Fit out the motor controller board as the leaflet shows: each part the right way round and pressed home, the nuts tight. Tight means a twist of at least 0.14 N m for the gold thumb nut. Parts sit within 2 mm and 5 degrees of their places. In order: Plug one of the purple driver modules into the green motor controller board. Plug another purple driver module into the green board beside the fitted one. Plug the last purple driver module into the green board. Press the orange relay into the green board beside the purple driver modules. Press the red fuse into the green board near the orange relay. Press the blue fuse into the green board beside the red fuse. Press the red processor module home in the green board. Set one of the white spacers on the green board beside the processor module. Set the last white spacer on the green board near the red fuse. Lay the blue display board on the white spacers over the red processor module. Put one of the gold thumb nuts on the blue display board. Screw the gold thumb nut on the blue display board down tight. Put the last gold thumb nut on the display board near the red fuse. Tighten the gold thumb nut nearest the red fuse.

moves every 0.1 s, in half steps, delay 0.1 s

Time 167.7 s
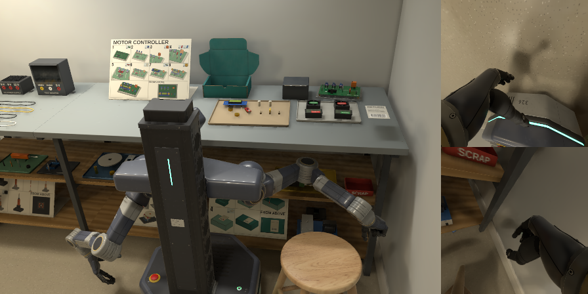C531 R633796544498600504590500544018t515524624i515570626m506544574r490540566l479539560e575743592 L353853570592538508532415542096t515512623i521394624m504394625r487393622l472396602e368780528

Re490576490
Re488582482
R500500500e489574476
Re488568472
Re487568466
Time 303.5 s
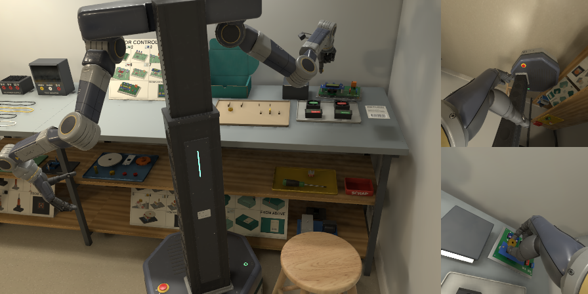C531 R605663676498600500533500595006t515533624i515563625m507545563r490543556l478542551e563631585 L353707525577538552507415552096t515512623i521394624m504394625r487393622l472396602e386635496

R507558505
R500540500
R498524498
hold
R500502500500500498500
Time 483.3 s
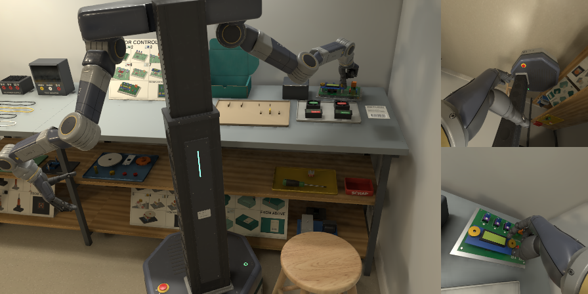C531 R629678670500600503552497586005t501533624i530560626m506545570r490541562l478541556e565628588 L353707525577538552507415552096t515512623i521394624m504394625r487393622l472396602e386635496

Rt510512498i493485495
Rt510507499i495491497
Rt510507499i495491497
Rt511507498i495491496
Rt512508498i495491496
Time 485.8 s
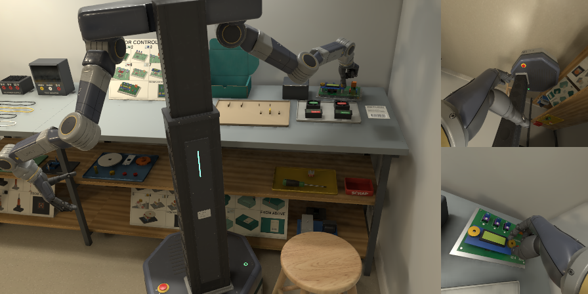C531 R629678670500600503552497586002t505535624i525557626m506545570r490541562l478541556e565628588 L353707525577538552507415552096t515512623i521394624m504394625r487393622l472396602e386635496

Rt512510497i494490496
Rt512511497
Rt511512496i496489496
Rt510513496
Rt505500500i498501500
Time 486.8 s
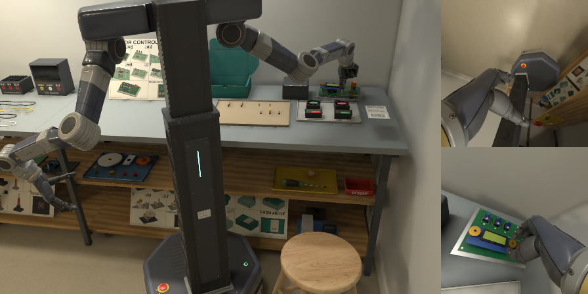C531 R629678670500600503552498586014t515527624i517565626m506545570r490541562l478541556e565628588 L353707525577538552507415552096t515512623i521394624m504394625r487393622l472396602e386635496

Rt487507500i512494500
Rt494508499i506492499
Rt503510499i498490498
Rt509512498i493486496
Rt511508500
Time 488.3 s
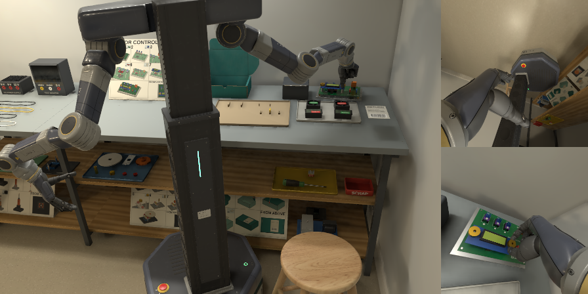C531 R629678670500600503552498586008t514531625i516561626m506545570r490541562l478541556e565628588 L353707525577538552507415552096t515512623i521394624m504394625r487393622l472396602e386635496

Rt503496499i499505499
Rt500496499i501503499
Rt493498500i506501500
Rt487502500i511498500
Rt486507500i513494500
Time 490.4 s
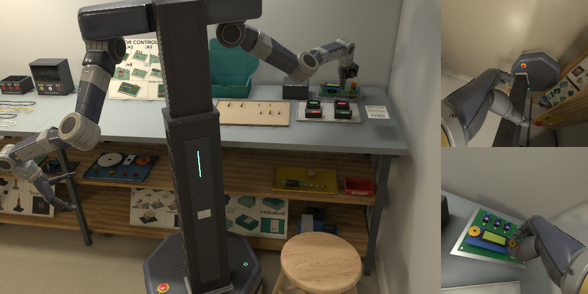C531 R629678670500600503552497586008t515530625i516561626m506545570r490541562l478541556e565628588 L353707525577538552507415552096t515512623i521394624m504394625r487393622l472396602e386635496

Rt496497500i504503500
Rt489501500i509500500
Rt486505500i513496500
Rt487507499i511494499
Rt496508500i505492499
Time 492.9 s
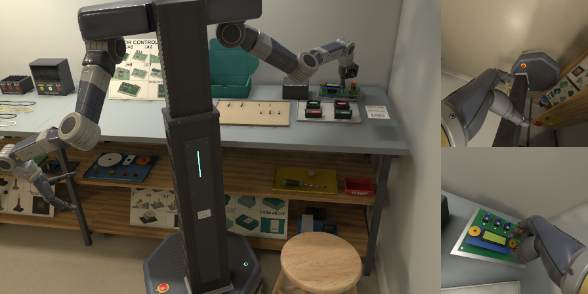C531 R629678670500600503552498586010t504529624i527562626m506545570r490541562l478541556e565628588 L353707525577538552507415552096t515512623i521394624m504394625r487393622l472396602e386635496

Rt508512499i494487497
Rt510512499i493485496
Rt510507499i495491497
Rt510507499
Rt511507498i495491496
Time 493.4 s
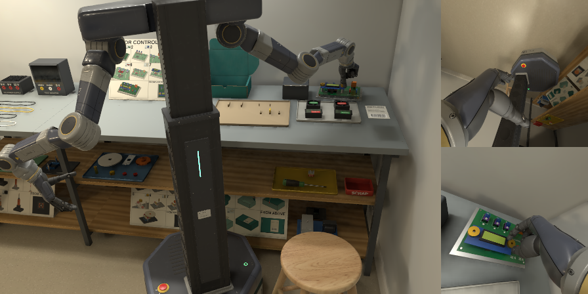C531 R629678669500600503552497586000t504536625i527556626m506545570r490541562l478541556e565628588 L353707525577538552507415552096t515512623i521394624m504394625r487393622l472396602e386635496

Rt512508498i495491496
Rt512509497i494491496
Rt513510497i494490496
Rt512511496
Rt511512496i497488496
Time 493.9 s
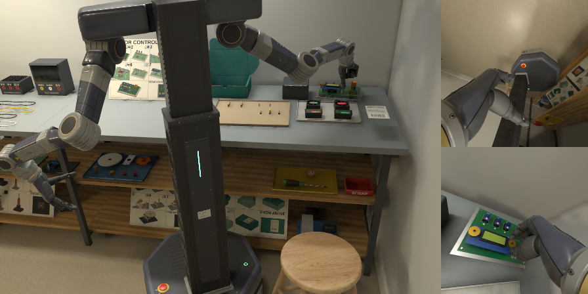C531 R629678670500600503552498586005t508532624i520560626m506545570r490541562l478541556e565628588 L353707525577538552507415552096t515512623i521394624m504394625r487393622l472396602e386635496

hold
Rt504509497i500491497
Rt503501499i500499499
Rt502496500i499505500
Rt502496500
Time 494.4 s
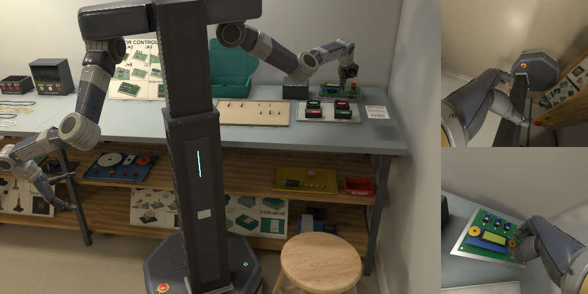C531 R629678670500600503552497586009t515530624i516561626m506545570r490541562l478541556e565628588 L353707525577538552507415552096t515512623i521394624m504394625r487393622l472396602e386635496

hold
Rt499498500
Ri501501500
Rt500501500i500500499
Rt500501500i500501500m500500502r500500501l500500501
Rt499501500r499500502l501499503
Ri500501500
Rm500500502r500500502
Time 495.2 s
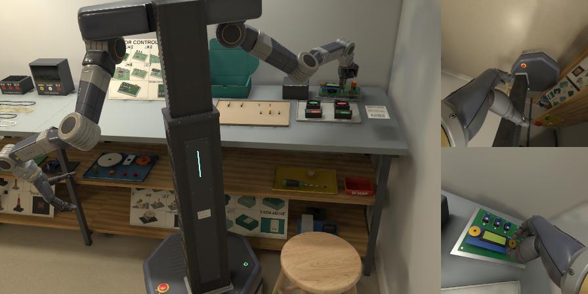C531 R629678670500600503552498586014t516527624i515567626m506545571r490541563l479540558e565628588 L353707525577538552507415552096t515512623i521394624m504394625r487393622l472396602e386635496

R500500498
Rm500499501r500499501
Rm500499501r500499501
hold
R498500500m500499501
Rr500500501
hold
Rt500503500i500497500
Rt500505500i500495500
Ri500495500
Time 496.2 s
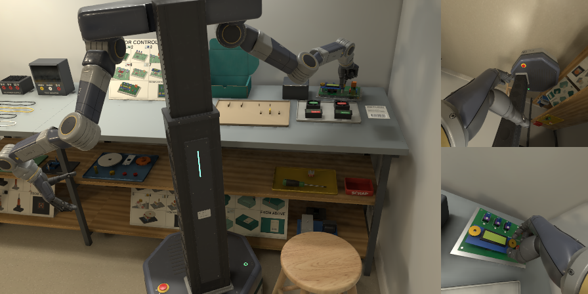C531 R629678669500600503552498586011t515528624i515565626m507543574r490540566l479539559e565628588 L353707525577538552507415552096t515512623i521394624m504394625r487393622l472396602e386635496

Rt500504500i500494500
Rt500501499i500497499
Rt500506498i501493498m500500499r500500499l500500499
Rt501510497i502490496m500500497r500500497l500500497
Rt501511497i502489496
Rt501512497m500500497r500500497
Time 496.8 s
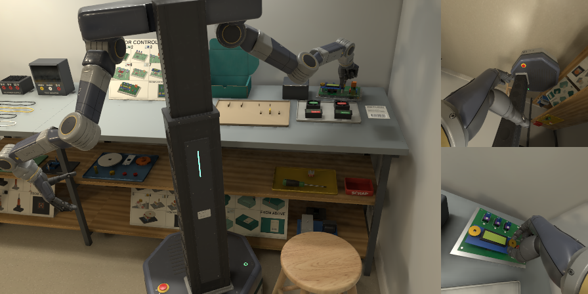C531 R629679669500600503552498586007t515530624i516561625m507544572r490540564l479540557e565628588 L353707525577538552507415552096t515512623i521394624m504394625r487393622l472396602e386635496

Rm500500497r500500497l501501498
Rm500500497l501501498
Rm500500497r500500497l501501498
Rt501511497i502489497m500500497r500500497l500500498
hold
Rm500500497r500501497l500500498
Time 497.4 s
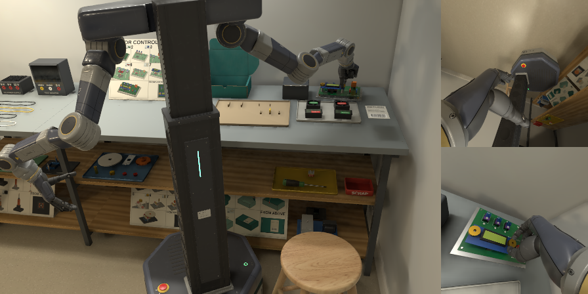C531 R629679669500600503552498586007t515531624i516562625m507544567r490540560l479541554e565628588 L353707525577538552507415552096t515512623i521394624m504394625r487393622l472396602e386635496

hold
hold
Rm500501498r499501499l500501499
hold
hold
Rr500501499
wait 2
Rt501507498i501493498m500500501r500499501l500500501
Rt500496500i500504500m500500502r500499502l500500502
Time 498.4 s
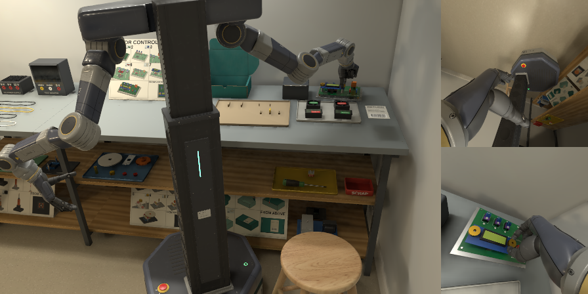C531 R629679669500600503552498586007t515531624i516562625m507545563r490542556l478542551e565628588 L353707525577538552507415552096t515512623i521394624m504394625r487393622l472396602e386635496

Rt498495500i501505500m500500503r500499503l500499502
Rt494497500i505503500m500500503l501499502
Rt489501500i510499500r500500502
Rt487506500i512494500m500500502r500500502l501500502
Rt491508500i509493500
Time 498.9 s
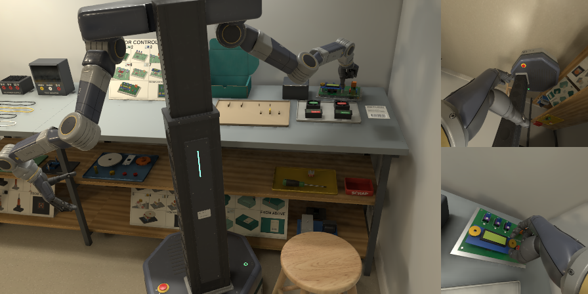C531 R629678670500600503552498586012t507528624i524565625m507545567r490541560l479541554e565628588 L353707525577538552507415552096t515512623i521394624m504394625r487393622l472396602e386635496

Rt498509500i502492499m500500502
Rt506511499i496489497r500500501l500500501
Rt510512498i493486496
Rt511508499i494489497
Rt510507499r500500501
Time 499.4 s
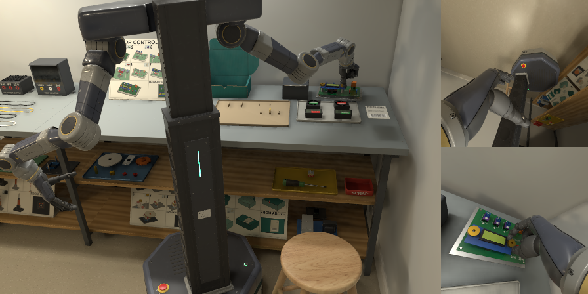C531 R629678669500600503552497585000t504537624i527557625m507545569r490541561l479541556e565628588 L353707525577538552507415552096t515512623i521394624m504394625r487393622l472396602e386635496

Rt511507498i495491496m500500501
Ri495491496
Rt512508497i494491496
Rt512509497i494491496
Rt513510497i495490496
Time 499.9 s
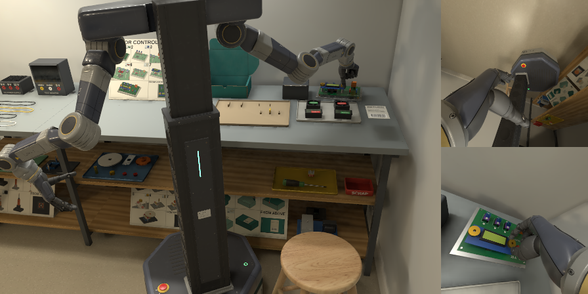C531 R629678669500600503552497586004t507534624i522559626m507545570r490541562l479541556e565628588 L353707525577538552507415552096t515512623i521394624m504394625r487393622l472396602e386635496

Rt512512496i496489496l500500501
hold
Rt504499500i498501500
Rt502496500i499504500
Rt501496500i499505500
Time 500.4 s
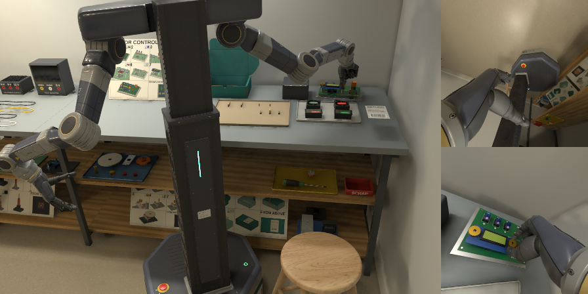C531 R629678669500600503552498586009t516530625i515562626m507545570r490541562l478541557e565628588 L353707525577538552507415552096t515512623i521394624m504394625r487393622l472396602e386635496

Rt497497500i503503500
Rt491500500i509500500
Rt486504500i513496500
Rt487507500i513493500
Rt494508499i506492499
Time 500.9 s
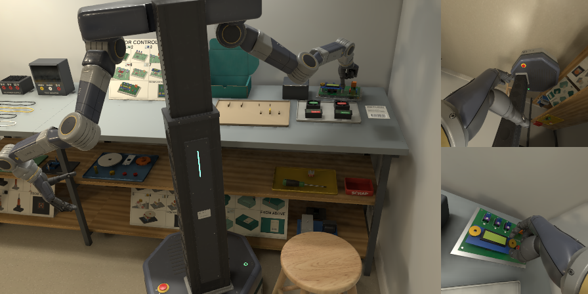C531 R629678669500600503552498586010t506529625i526564626m507545570r490541562l478541557e565628588 L353707525577538552507415552096t515512623i521394624m504394625r487393622l472396602e386635496

Rt503510499i499490498
Rt509512498i493486496
Rt511508499i492487496
hold
Rt510507499i495491497
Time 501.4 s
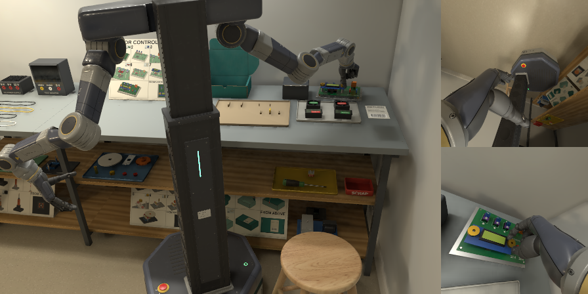C531 R629678669500600503552497585000t505536624i527557625m507545570r490541562l478541557e565628588 L353707525577538552507415552096t515512623i521394624m504394625r487393622l472396602e386635496

Rt511507498i495491496
Rt512508498i495491496
Rt512509497i494491496
Rt512510497
Rt512511496i496489496
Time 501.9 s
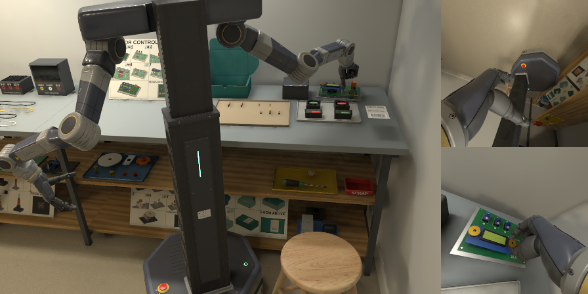C531 R629678669500600503552498586005t508533624i521560626m507545570r490541562l478541557e565628588 L353707525577538552507415552096t515512623i521394624m504394625r487393622l472396602e386635496

Ri497488496
Rt506500500i496501500
Rt504498500i498503500
Rt502496500i499505500
Rt499496499i501504499
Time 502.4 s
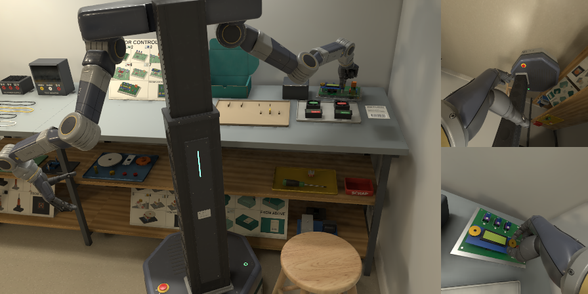C531 R629678669500600503552498586010t516529625i515564626m507545570r490541562l478541557e565628588 L353707525577538552507415552096t515512623i521394624m504394625r487393622l472396602e386635496

Rt493498499i506501499
Rt488503500i512497500
Rt486507500i514494500
Rt491508500i509493500
Rt499509500i501491499
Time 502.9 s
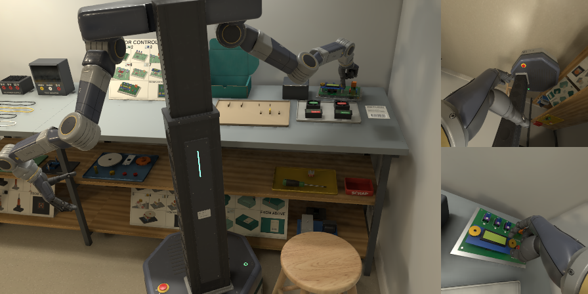C531 R629678669500600503552498586008t503531624i529562626m507545570r490541562l478541557e565628588 L353707525577538552507415552096t515512623i521394624m504394625r487393622l472396602e386635496

Rt507511499i494487497
Rt510512498i492485495
Rt511508499i494489497
Ri495491497
Rt511507498
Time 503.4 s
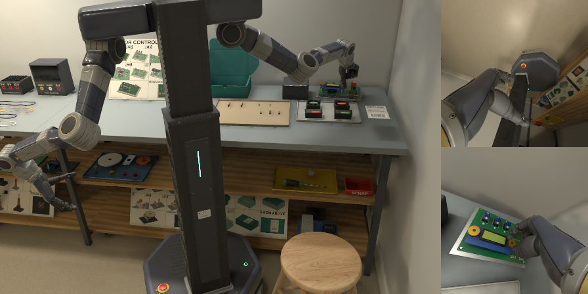C531 R629678669500600503552497585000t505537624i527557626m507545570r490541562l478541557e565628588 L353707525577538552507415552096t515512623i521394624m504394625r487393622l472396602e386635496

Ri494491496
Rt512508497
Rt512509496i494490495
Rt513511496i495490495
Ri496489496
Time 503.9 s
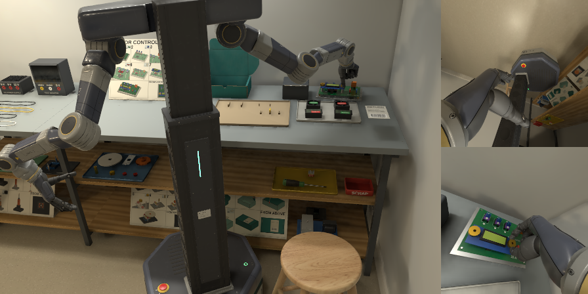C531 R629678669500600503552498586005t509532624i521560626m507545570r490541562l478541557e565628588 L353707525577538552507415552096t515512623i521394624m504394625r487393622l472396602e386635496

Rt510513496
Rt504499500i498502500
Rt502496500i498504500
Rt500495500i499504500
Rt496497500i504503500
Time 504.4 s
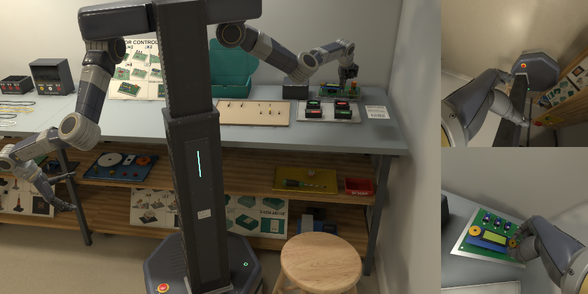C531 R629678669500600503552498586011t516529624i515564626m507545570r490541562l478541557e565628588 L353707525577538552507415552096t515512623i521394624m504394625r487393622l472396602e386635496

Rt490501500i510499500
Rt486505500i514495500
Rt487507500i511493500
Rt495508500i504492499
Rt505511499i497489498
